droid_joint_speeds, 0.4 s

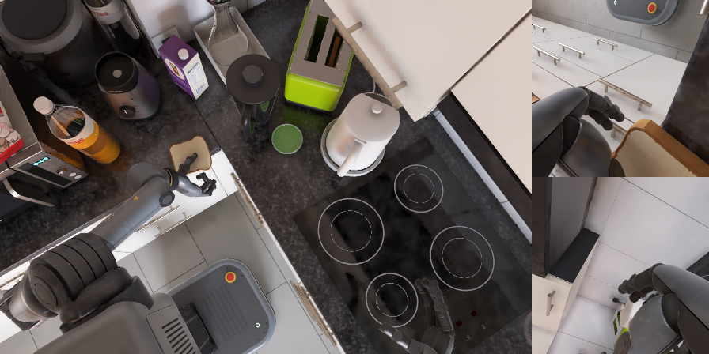R joints -1 16 7 108 -81 62 -147, 496 -120 378, -9 98 16, 98 11 -17, 96, tips 17 -13 122, 29 106 124, 6 107 125, -18 107 121. L joints -47 12 10 123 45 -49 -145, 291 416 -9, 73 40 -55, 0 80 60, 82, tips 17 2 123, 28 -96 125, 6 -97 124, -13 -40 67. Torso joints 859. Camera 317 77 1100, 11 20 -97, 86 -52 -1

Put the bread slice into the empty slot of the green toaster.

[0.00, 0.00, 0.00, 0.00, 0.00, 0.00, 0.00, 0.00, 0.000, 0.000, 0.000, 0.000, 0.000, 0.000, 0.000, 0.000, 0.000, 0.000, 0.000, 0.000, -0.06, 0.03, -0.25, 0.04, -0.69, 0.24, 0.30, 0.24, 0.000, -0.007, 0.001, 0.000, 0.006, 0.000, 0.000, 0.006, 0.000, 0.000, 0.000, 0.001, -0.001]
